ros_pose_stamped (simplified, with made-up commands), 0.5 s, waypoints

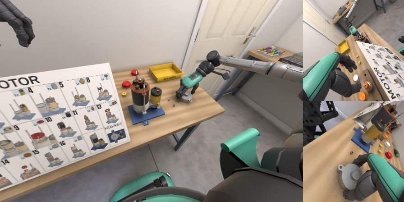R 428 -391 22, -1 1 -100, -1 100 1, 69, tips 15 5 124, 24 89 125, 6 89 125, -10 42 56, -22 42 51. L 495 163 326, 1 0 -100, -1 100 0, 36, tips 15 -21 124, 24 -73 125, 6 -72 125, -10 -40 66, -22 -39 59. Base. Camera 136 -33 422, 60 -30 -74, -39 -92 5
right_pose: {position: {x: 0.4280, y: -0.3909, z: 0.0217}, orientation: {x: 0.006, y: -1.000, z: -0.007, w: 0.003}}
right_gripper: {position: 0.0688}
right_thumb: {thumb_x: 0.0151, thumb_y: 0.0051, thumb_z: 0.1242}
right_index: {index_x: 0.0238, index_y: 0.0891, index_z: 0.1252}
right_middle: {middle_x: 0.0061, middle_y: 0.0886, middle_z: 0.1252}
right_ring: {ring_x: -0.0104, ring_y: 0.0424, ring_z: 0.0559}
right_little: {little_x: -0.0222, little_y: 0.0420, little_z: 0.0509}
left_pose: {position: {x: 0.4951, y: 0.1632, z: 0.3265}, orientation: {x: -0.006, y: 1.000, z: 0.002, w: 0.004}}
left_gripper: {position: 0.0364}
left_thumb: {thumb_x: 0.0152, thumb_y: -0.0211, thumb_z: 0.1240}
left_index: {index_x: 0.0238, index_y: -0.0726, index_z: 0.1251}
left_middle: {middle_x: 0.0058, middle_y: -0.0723, middle_z: 0.1253}
left_ring: {ring_x: -0.0099, ring_y: -0.0397, ring_z: 0.0657}
left_little: {little_x: -0.0217, little_y: -0.0386, little_z: 0.0595}
base: {forward: 0.0000, left: 0.0000, turn_left: 0.000}

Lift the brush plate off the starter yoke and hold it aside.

right_pose: {position: {x: 0.4282, y: -0.3914, z: 0.0538}, orientation: {x: 0.001, y: -1.000, z: -0.008, w: 0.005}}
right_gripper: {position: 0.0899}
right_thumb: {thumb_x: 0.0151, thumb_y: -0.0059, thumb_z: 0.1243}
right_index: {index_x: 0.0238, index_y: 0.0994, index_z: 0.1252}
right_middle: {middle_x: 0.0062, middle_y: 0.0996, middle_z: 0.1252}
right_ring: {ring_x: -0.0099, ring_y: 0.0402, ring_z: 0.0605}
right_little: {little_x: -0.0222, little_y: 0.0414, little_z: 0.0545}
left_pose: {position: {x: 0.4953, y: 0.1631, z: 0.3267}, orientation: {x: -0.008, y: 1.000, z: 0.003, w: 0.004}}
left_gripper: {position: 0.0368}
left_thumb: {thumb_x: 0.0152, thumb_y: -0.0205, thumb_z: 0.1244}
left_index: {index_x: 0.0238, index_y: -0.0724, index_z: 0.1254}
left_middle: {middle_x: 0.0058, middle_y: -0.0728, middle_z: 0.1254}
left_ring: {ring_x: -0.0100, ring_y: -0.0398, ring_z: 0.0659}
left_little: {little_x: -0.0213, little_y: -0.0388, little_z: 0.0603}
base: {forward: -0.0002, left: -0.0005, turn_left: -0.001}
